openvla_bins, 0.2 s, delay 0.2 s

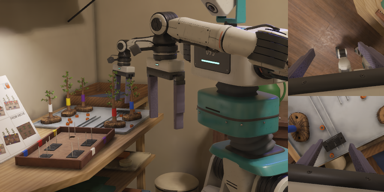R -106 16 2337, -5 99 16, -57 -16 80, 77. L 59 62 1317, 2 98 20, -45 -17 88, 128. Base. Camera 559, -2 -98 -20

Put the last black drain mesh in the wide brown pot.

129 128 128 129 102 120 186 128 128 128 128 128 128 255 128 128 128
